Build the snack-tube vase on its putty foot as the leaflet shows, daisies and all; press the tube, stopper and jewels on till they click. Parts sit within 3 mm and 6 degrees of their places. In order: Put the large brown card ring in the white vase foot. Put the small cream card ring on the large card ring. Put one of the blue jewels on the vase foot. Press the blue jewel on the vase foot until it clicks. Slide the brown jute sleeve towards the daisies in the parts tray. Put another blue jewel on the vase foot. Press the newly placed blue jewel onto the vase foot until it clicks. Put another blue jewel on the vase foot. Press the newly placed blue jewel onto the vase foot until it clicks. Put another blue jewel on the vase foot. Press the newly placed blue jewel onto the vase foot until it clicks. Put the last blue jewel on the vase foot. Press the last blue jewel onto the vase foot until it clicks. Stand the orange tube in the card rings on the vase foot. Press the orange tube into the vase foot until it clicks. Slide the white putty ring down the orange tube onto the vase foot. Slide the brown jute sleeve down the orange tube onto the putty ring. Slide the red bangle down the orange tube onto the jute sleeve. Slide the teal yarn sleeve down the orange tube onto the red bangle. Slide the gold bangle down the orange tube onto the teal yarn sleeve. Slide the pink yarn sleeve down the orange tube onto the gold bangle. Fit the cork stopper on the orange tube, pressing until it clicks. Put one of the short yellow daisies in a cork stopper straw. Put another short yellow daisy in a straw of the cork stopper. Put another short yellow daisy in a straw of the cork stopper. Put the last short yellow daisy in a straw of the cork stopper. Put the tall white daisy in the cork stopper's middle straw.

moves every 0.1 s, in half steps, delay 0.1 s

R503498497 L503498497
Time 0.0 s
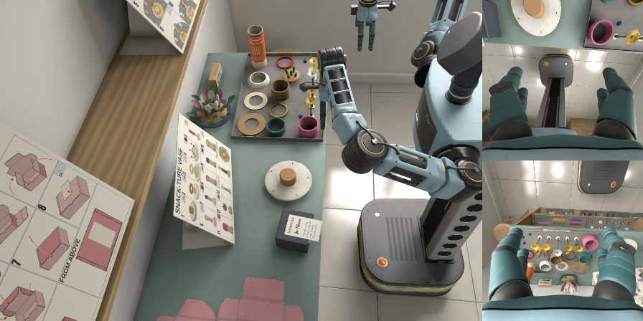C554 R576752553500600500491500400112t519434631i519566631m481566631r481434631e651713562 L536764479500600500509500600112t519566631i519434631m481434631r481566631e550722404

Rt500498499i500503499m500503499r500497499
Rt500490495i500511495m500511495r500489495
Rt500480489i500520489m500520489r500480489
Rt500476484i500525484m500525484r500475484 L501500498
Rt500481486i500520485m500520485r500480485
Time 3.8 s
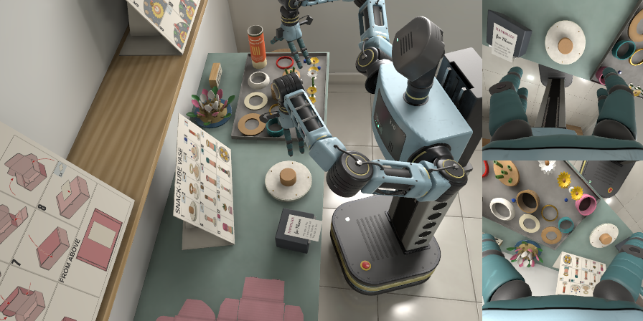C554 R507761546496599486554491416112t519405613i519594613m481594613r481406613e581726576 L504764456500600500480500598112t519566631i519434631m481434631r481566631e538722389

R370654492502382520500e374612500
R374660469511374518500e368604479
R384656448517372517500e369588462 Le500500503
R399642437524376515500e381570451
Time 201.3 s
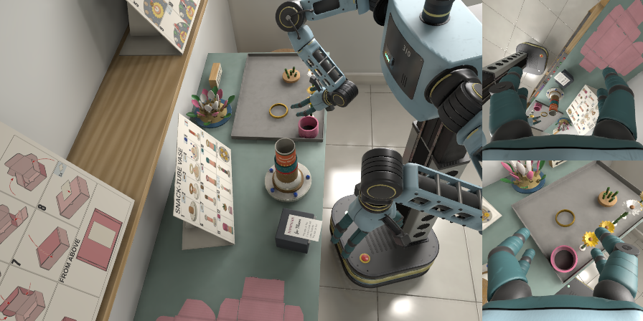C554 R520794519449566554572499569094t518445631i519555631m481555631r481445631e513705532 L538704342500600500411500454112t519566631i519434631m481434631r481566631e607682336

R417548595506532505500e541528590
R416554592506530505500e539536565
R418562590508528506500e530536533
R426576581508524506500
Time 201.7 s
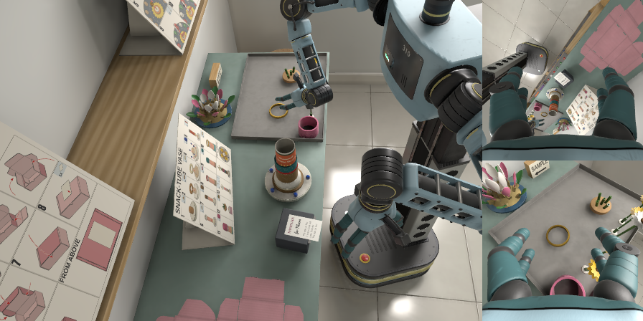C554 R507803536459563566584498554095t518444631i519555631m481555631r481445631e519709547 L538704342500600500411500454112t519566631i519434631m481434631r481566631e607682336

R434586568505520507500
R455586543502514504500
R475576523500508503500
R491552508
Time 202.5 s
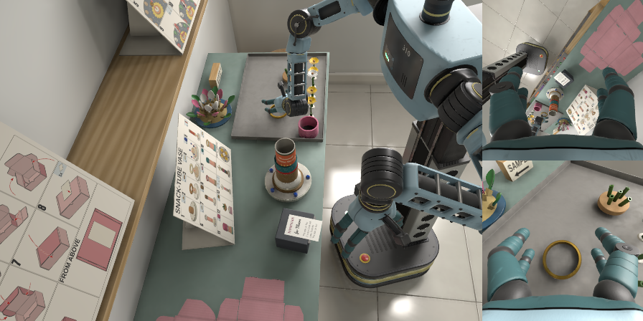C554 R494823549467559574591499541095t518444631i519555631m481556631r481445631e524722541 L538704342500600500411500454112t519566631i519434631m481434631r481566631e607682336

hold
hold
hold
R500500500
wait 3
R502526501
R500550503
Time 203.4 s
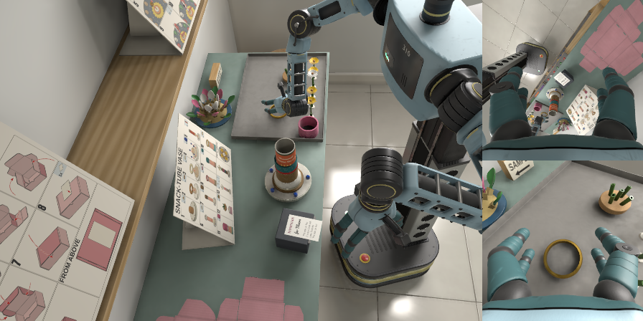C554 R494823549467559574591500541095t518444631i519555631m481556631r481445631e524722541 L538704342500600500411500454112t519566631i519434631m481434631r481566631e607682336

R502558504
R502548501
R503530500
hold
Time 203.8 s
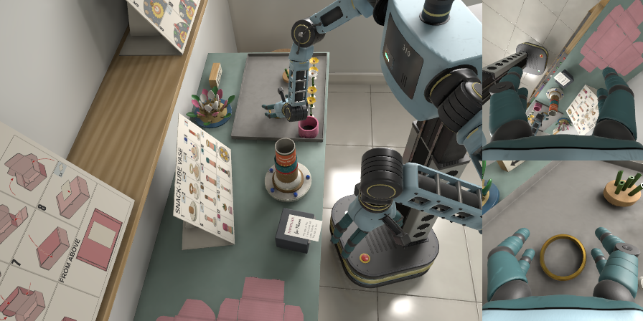C554 R494831549467559574591499541095t518444631i519555631m481556631r481445631e527729536 L538704342500600500411500454112t519566631i519434631m481434631r481566631e607682336

hold
Rt500506500i500494500m500494500r500507500
Rt500512500i500488500m500487500r500513500
Rt500512500
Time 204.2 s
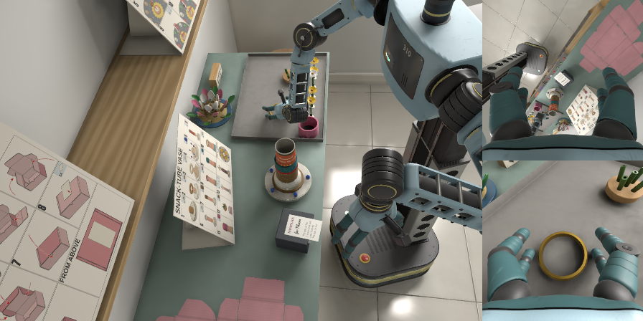C554 R494832549467559574591499541093t518445631i519555631m481555631r481445631e528730535 L538704342500600500411500454112t519566631i519434631m481434631r481566631e607682336

R502502501499500502500t500502500i500496500m500493501r500507501
Rt500505500i500490500m500486501r500513501
Rt500510500i500484499m500480500r500519500
Ri500484499m500478500r500520499
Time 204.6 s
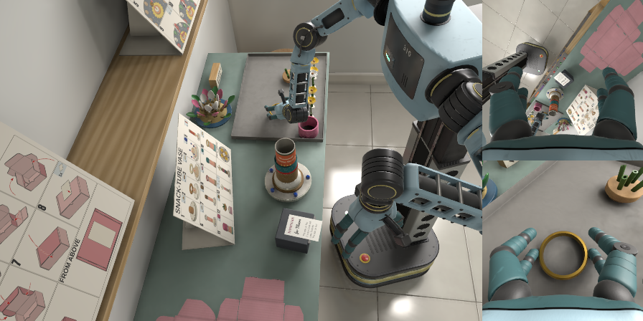C554 R494832549467559574591500541070t518456631i519542631m481549631r481453631e527730535 L538704342500600500411500454112t519566631i519434631m481434631r481566631e607682336

Rt500509499i500487499m500477499r500520499
Rt500495500i500509500m500493500r500503500
Rm500492500r500504500
Rm500491500
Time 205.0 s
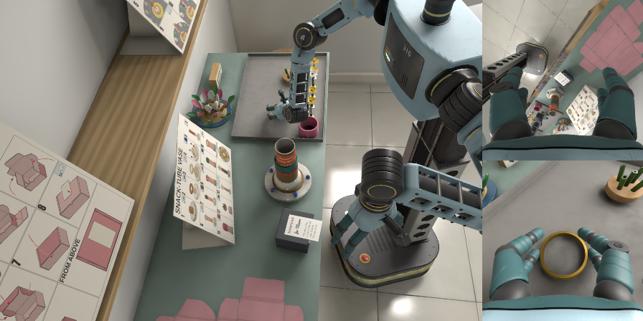C554 R494832549467559574591500541049t519465631i519530631m481548631r481455631e527730535 L538704342500600500411500454112t519566631i519434631m481434631r481566631e607682336

Rt500497500m500489501r500506500
Rm500488501
Rm500487501r500507500
Rm500486501r500508500
R500488503m500485501r500509501
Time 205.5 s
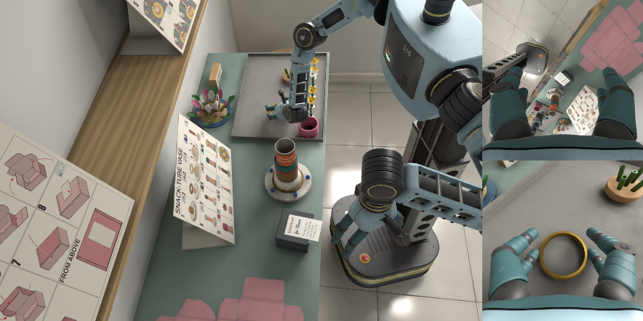C554 R494832549467559574591500541068t518458631i519542631m481548630r481454631e528730535 L538704342500600500411500454112t519566631i519434631m481434631r481566631e607682336

R500462503m500484501
R500430503m500484500r500511501
R503404500500498500500m500485500r500513500
R503392484498494499500m500485499r500515500
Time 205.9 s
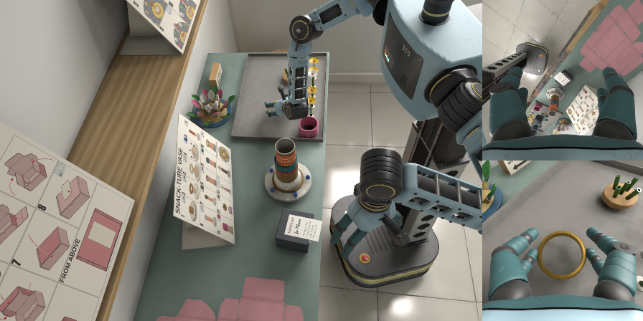C554 R494825549466559573591500542068t518458631i519542631m481545631r481451631e525725539 L538704342500600500411500454112t519566631i519434631m481434631r481566631e607682336

R504390459497488497500m500484499r500516500e472420539
R504396430495480496500r500517500
R505402407494472495500m500484499r500518499
R507410393492468494500m500483499r500519499
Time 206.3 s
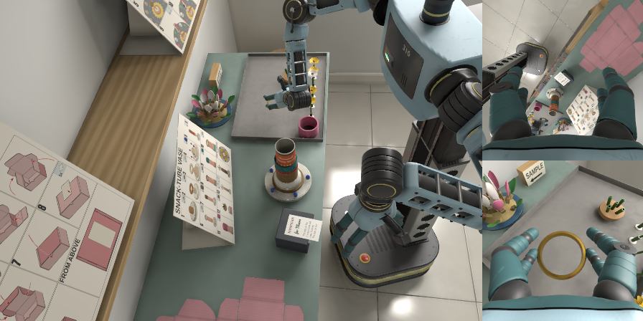C554 R494808541462562569587500549068t518458631i519542631m481545631r481452631e521712547 L538704342500600500411500454112t519566631i519434631m481434631r481566631e607682336

R508416386494464495500r500520499
R509420382495464496500m500482499r500521499
R509422379495462496500m500481499r500522499
R509422379497462497500r500523499e475468450
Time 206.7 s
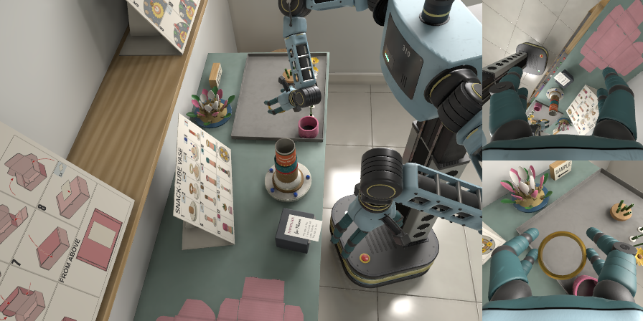C554 R495794521451566557575500566068t518458631i519542631m481546631r481452631e517705545 L538704342500600500411500454112t519566631i519434631m481434631r481566631e607682336

R509424379498460499500m500480499e474466444
R509424379499460502500m500479498r500524498e475464437
R509424379500460503500r500525498e479470435
R509426379500462503500m500478498r500526498e482470435
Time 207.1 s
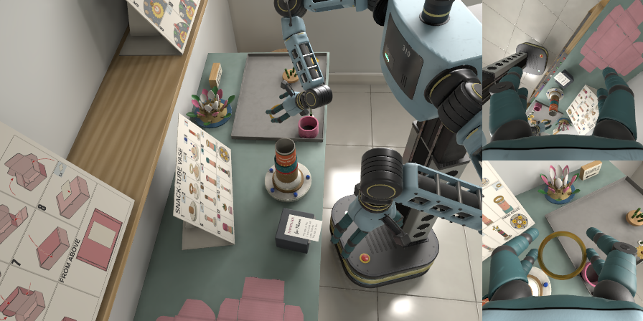C554 R496780498438567542556500583068t518458631i519542631m481546631r481453631e512698534 L538704342500600500411500454112t519566631i519434631m481434631r481566631e607682336

R508426380500462506500r500526498
R509430379502462507500m500476498r500527498
R507436377502460510500r500528497
R509454382504462511500m500475498
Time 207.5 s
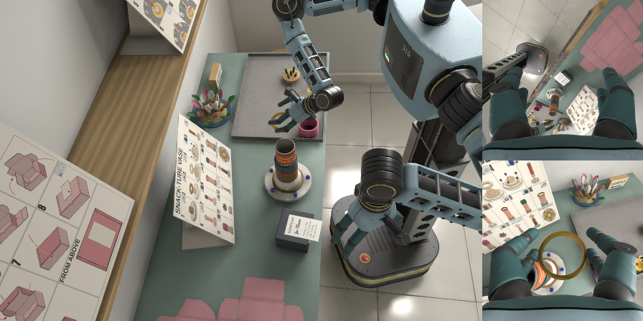C554 R497769479430565530540501592068t518458631i519542631m481546631r481453631e510694525 L538704342500600500411500454112t519566631i519434631m481434631r481566631e607682336

R508476389504464511500r500529497
R507508411504472511500m500474497r500530497
R505536441502482507500m500473497
R503544471502490504500r500531496
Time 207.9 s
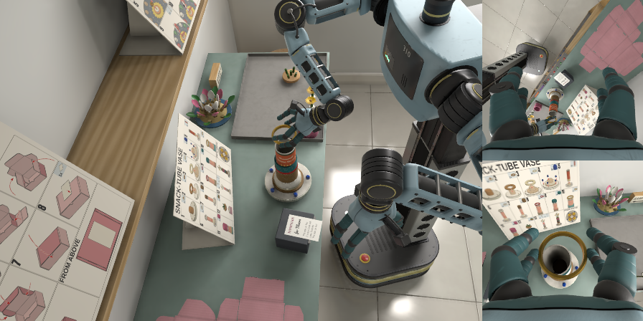C554 R497766461422560517521500598068t518458631i519542631m481546631r481454631e511693511 L538704342500600500411500454112t519566631i519434631m481434631r481566631e607682336

R503532490m500472497r500532496
Rm500471496
Rm500470496r500533496
hold
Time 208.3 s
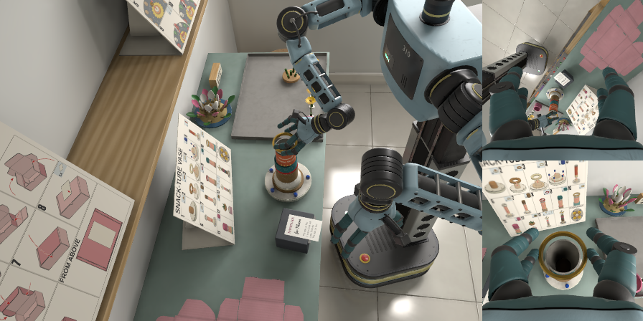C554 R497771458420558515519500598068t518458631i519542631m481546631r481454631e512697507 L538704342500600500411500454112t519566631i519434631m481434631r481566631e607682336

Rm500469496r500534495
Rm500468496
Rm500467495r500535495
R500500506
Rm500466495r500536494
Rr500537494
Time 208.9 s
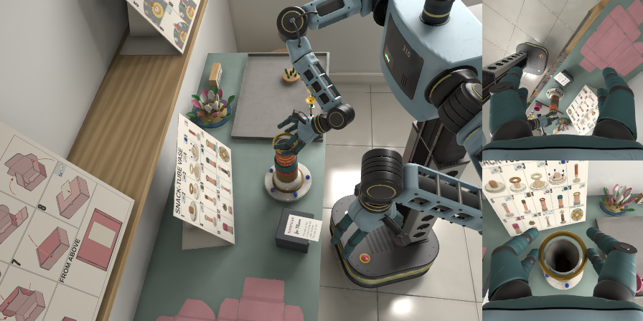C554 R497771458420559515519500598068t518458631i519542631m481546631r481454631e512697507 L538704342500600500411500454112t519566631i519434631m481434631r481566631e607682336

R502498504m500465494
R503498503m500464494r500538494
hold
Rm500463493r500539493
Rm500462493
R502508501r500540493
R502516501498500499500m500461493
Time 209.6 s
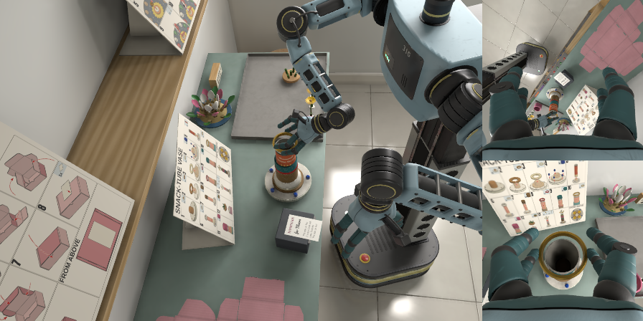C554 R498771459420559515519500598068t518458631i519542631m481546631r481454631e512697507 L538704342500600500411500454112t519566631i519434631m481434631r481566631e607682336

R502520501m500460492r500541492
R502520501
R500524503m500459492r500542492
R500534503r500542491
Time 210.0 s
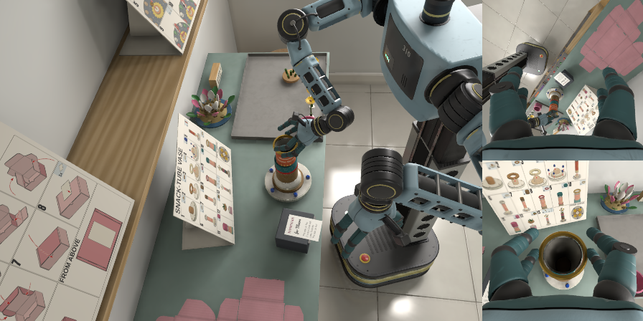C554 R497775458421559515519500598068t518458631i519542631m481546631r481454631e512699506 L538704342500600500411500454112t519566631i519434631m481434631r481566631e607682336

R503548503r500543491
R502560501m500458491
R503568503
R502568501m500457491r500544491
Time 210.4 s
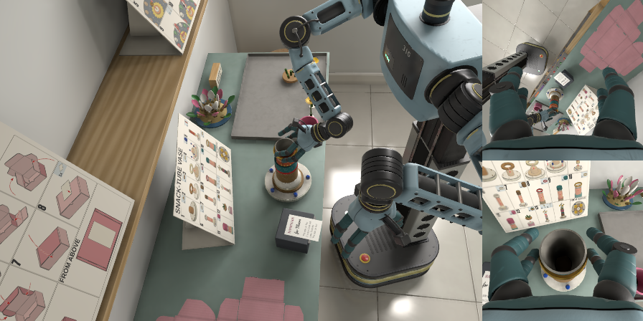C554 R497783458421559515519500598068t518458631i519542631m481546631r481454631e514703505 L538704342500600500411500454112t519566631i519434631m481434631r481566631e607682336

R503554503
R503538503m500456491
R502520504
hold
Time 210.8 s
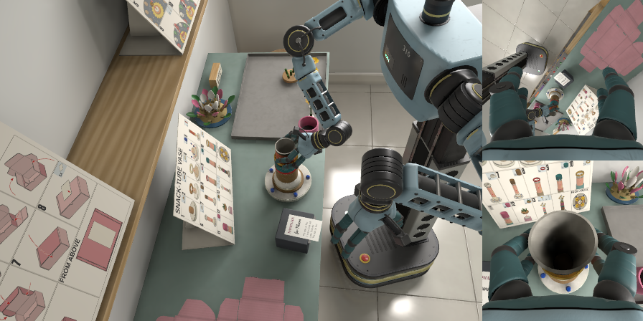C554 R497792458421559515519500598068t518458631i519542631m481546631r481454631e516709503 L538704342500600500411500454112t519566631i519434631m481434631r481566631e607682336

R502502501m500455491
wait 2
Rt500493500i500507500m500461494r500539494
Rt500481500i500519500m500472502r500527502
Rt500480500i500522500m500478506r500521506
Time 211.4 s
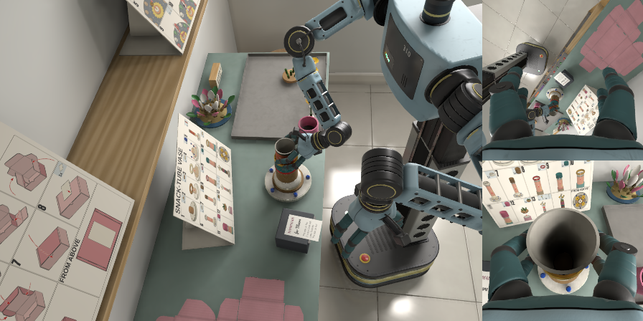C554 R497792458421559515519500598075t518454631i519545631m481546631r481454631e516710502 L538704342500600500411500454112t519566631i519434631m481434631r481566631e607682336

Rt500484500m500482507r500517507
Rt500493499m500485505r500514505
Rm500488503r500510503
Rm500491502r500507501
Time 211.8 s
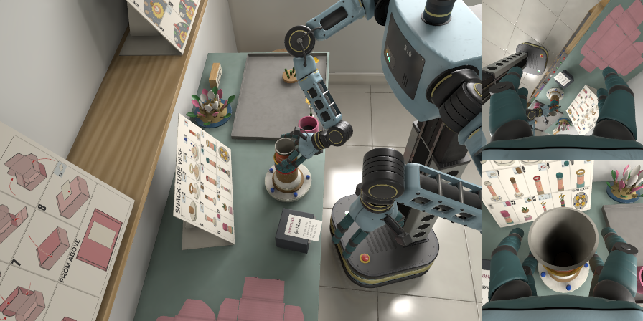C554 R498792458421559515518500598112t518435631i519565631m481548637r481453637e516710502 L539704342500600500411500454112t519566631i519434631m481434631r481566631e607682336

Rm500495501r500503500
Rm500498500r500500499
Rm500501499r500496498
Rm500504498r500494498
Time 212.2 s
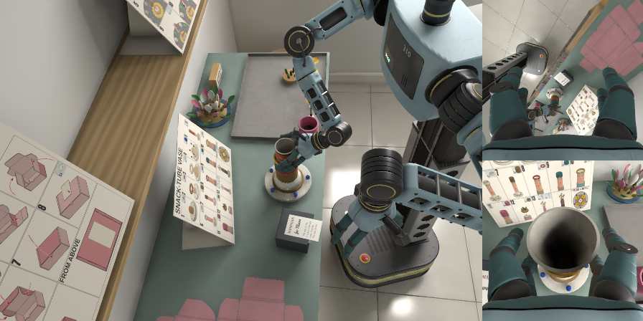C554 R498793458421559515518500598112t518435631i519565631m481549637r481452637e516710503 L538704342500600500411500454112t519566631i519434631m481434631r481566631e606682336

Rm500507497r500491497
Rm500512496r500488496
R514490502m500512496r500489496
R534474497m500510497r500492497
